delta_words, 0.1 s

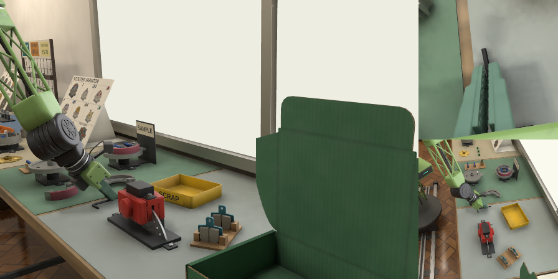R -259 392 1089, 45 79 43, 69 0 -72, 5. Base. Camera 395, 0 21 98, 100 2 0

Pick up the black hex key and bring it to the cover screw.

R right 1 up 10 near 1 tipaway 0 close 5 B500500500
